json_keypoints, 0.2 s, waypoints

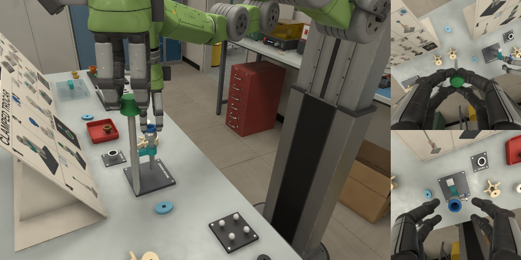R 559 -35 1048, 0 0 -100, -29 -96 0, 59, tips 19 -38 147, 18 38 147, -18 38 146, -18 -38 147. L 673 206 1227, 0 0 -100, -43 -90 0, 1, tips 19 10 145, 18 -7 145, -18 -5 145, -18 6 146. Base. Camera 770 550 1389, -44 -74 -52, -87 49 4
{"right": {"points": [558.1, -34.6, 1168.3, 570.3, 3.3, 1048.3, 547.0, -72.6, 1048.3], "thumb": [18.5, -37.5, 146.6], "index": [18.4, 37.9, 146.9], "middle": [-18.4, 37.6, 146.3], "ring": [-18.4, -37.7, 146.8]}, "left": {"points": [672.9, 206.1, 1346.6, 668.5, 196.5, 1226.6, 677.5, 215.4, 1226.6], "thumb": [19.4, 9.5, 145.1], "index": [18.4, -7.5, 145.4], "middle": [-18.4, -5.4, 145.2], "ring": [-18.4, 6.5, 145.8]}, "base": [0.0, 0.0, 0.000]}

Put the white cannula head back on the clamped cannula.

{"right": {"points": [551.9, -57.8, 1179.2, 563.9, -20.1, 1059.2, 540.5, -95.9, 1059.3], "thumb": [18.6, -38.1, 146.4], "index": [18.4, 37.8, 147.0], "middle": [-18.4, 38.4, 146.7], "ring": [-18.4, -38.6, 146.7]}, "left": {"points": [672.5, 206.0, 1347.0, 668.3, 196.8, 1227.0, 676.9, 214.9, 1227.0], "thumb": [18.3, 4.2, 143.3], "index": [18.4, 3.2, 140.6], "middle": [-18.4, 4.7, 140.3], "ring": [-18.4, -5.0, 140.6]}, "base": [-0.1, 0.0, 0.000]}
